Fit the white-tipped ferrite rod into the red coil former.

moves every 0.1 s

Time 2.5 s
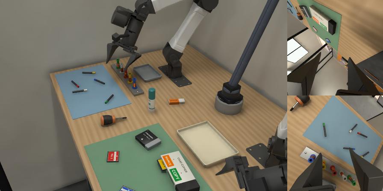C534 R471634498458587475411466529075 L543634349422559521522557420075

R500500500500500500492
R496500500502496502500
R490500499506490506490
R483502497512481511500
R476503496517472515492
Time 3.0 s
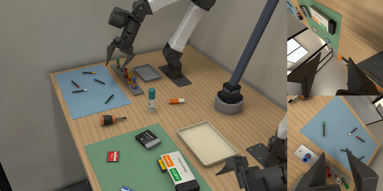C534 R468636498456587477410457510051 L543634349422559521522557420075

R472504495520467517500
R472505494521465517492
R473506494522465518500
R473508495523466517492
R472509496524466517500
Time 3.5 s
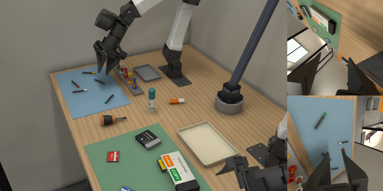C534 R458639496448583479432445452035 L543634349422559521522557420075

R471509496524466516492
R472508496524467516500
R472508495525468516500
R471508495526468517500
R470508495527468517500
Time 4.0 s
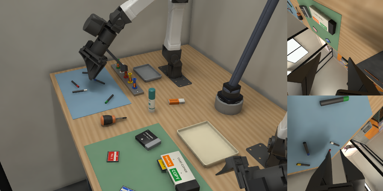C534 R445645495439577481488468406027 L543634349422559521522557420075

R472507496525471515500
R475506496522475513500
R479504496518481510500
R483503496513486508500
R488501497508491506500
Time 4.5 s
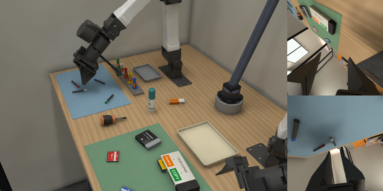C534 R437648494434573482524498403027 L543634349422559521522557420075

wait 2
R496499498
hold
R498505500502499501500
R502514503503498501500
R504522503504497501500
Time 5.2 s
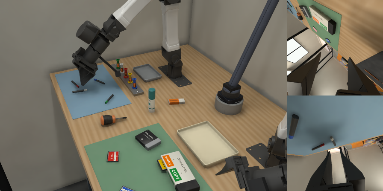C534 R436649494433572482526500404027 L543634349422559521522557420075

R505526503
R504524503503498500500
R503519503503499500494
R504516502
R505515502502500498500
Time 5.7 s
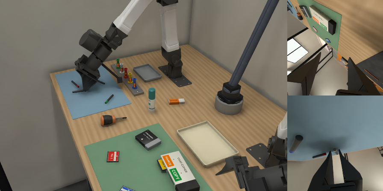C534 R437657495432571482529504404021 L543634349422559521522557420075

R506513502
R506513502502499497480
hold
hold
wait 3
R503495502503499499500
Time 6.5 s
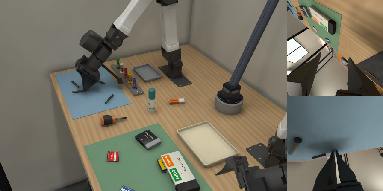C534 R437657494432571482530504405007 L543634349422559521522557420075

R502478501504497501500
R506463504509493501500
R509450506515487502500
R513445509523480503500
R519447512529475502500
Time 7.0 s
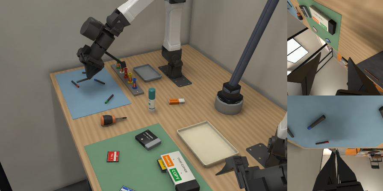C534 R442645497436576486544520413007 L543634349422559521522557420075

R524454516532472500500
R526461518533471498500
R526465518533470497500
R526468517532469497500
R525472517531469497500
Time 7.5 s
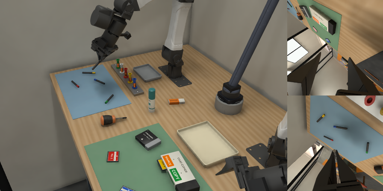C534 R455629505446584499578550463007 L543634349422559521522557420075

R525477518531468496500
R524481518531468494500
R526486519532467493500
R526492520532468492500
R526495520531468491500
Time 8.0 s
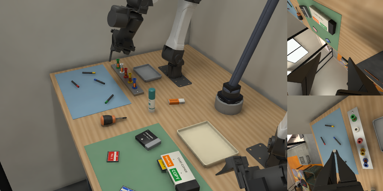C534 R468621513452586517584539539007 L543634349422559521522557420075

R525498518530468491500
R524502517530467491500
R519509515526472492500
R514515512521477494500
R509518508514485496500
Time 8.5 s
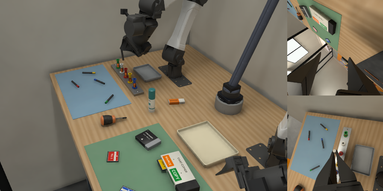C534 R477625519454584529559504581007 L543634349422559521522557420075

R505516504508491499500
R500510501
R499504500502498501500
hold
hold
R500506499502499500500
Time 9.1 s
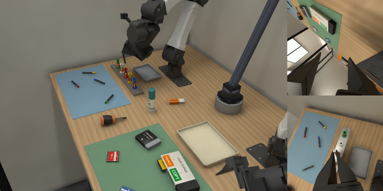C534 R478629519454583531555500583007 L543634349422559521522557420075

R501512498502499499500
R501515498503499498500
R501513498
R501510498
R500507499
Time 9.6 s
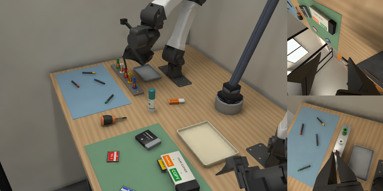C534 R478634518456584532554497584007 L543634349422559521522557420075

hold
hold
hold
R500502501499501501500
R501503501498501502500
R501504501498500501500
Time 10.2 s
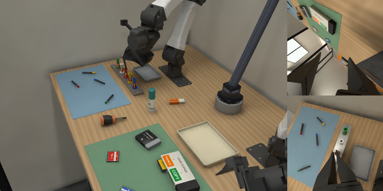C534 R478635518455584531555498584007 L543634349422559521522557420075

R501504501499500500500
R501505501
R501505502
R501506501502500502500
R502507500505500505500
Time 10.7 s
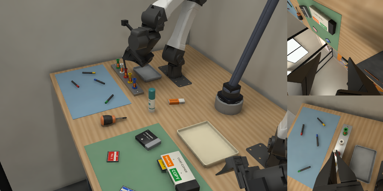C534 R478635518453582532555499584007 L543634349422559521522557420075

R504507500507500508500
R504506499508500510500
R504507499508501510500
R503506500507501509500
R501504500505500507500
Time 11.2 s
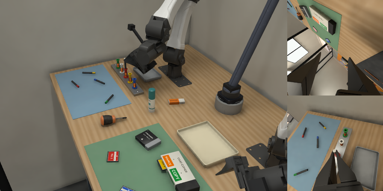C534 R480638517443572540555498583007 L543634349422559521522557420075

R500501501
hold
hold
R499501501501500501509
R500503501
R500505501
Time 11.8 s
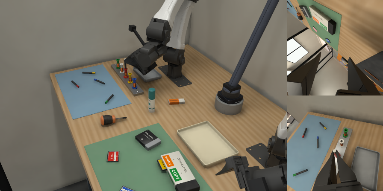C534 R480638517442571540555498584007 L543634349422559521522557420075

R500506502500500501500
R500506501
R500506501
R500507501501500500500
R500507501
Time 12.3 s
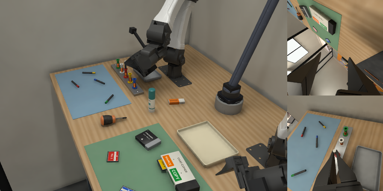C534 R480641517441571540555499584007 L543634349422559521522557420075

R500507501
R500507501
R500507501
R500507500
R500507501
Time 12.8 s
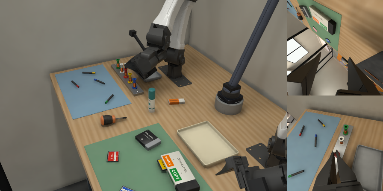C534 R480643517442571540555498584007 L543634349422559521522557420075

R500507502
hold
hold
R500502501501499500515
R500502501501500500533
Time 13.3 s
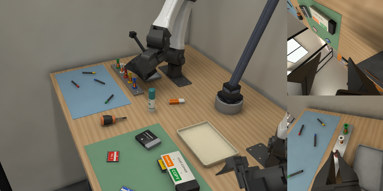C534 R480645518441571540555498584022 L543634349422559521522557420075

R500498500
R500493497500500500520
R502483494497500497500
R503475487491500495515
R506466485489501492500
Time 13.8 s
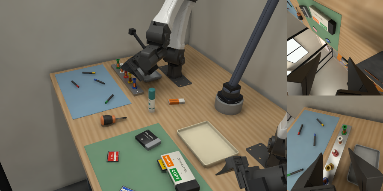C534 R482640517445574539555496584075 L543634349422559521522557420075

R509464488490501489500
R509468491492500489500
R508475495493500492500
R506485498496500495500
R503492499
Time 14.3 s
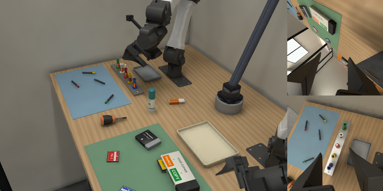C534 R485628513456584530555499584075 L543634349422559521522557420075

hold
hold
hold
hold
hold
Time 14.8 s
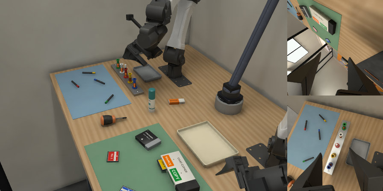C534 R485628513456585530555499584075 L543634349422559521522557420075

hold
hold
hold
hold
hold
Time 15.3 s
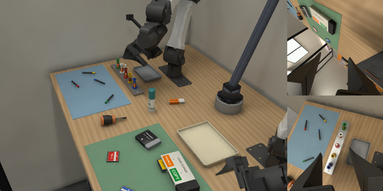C534 R485628513456585530555499584075 L543634349422559521522557420075

done
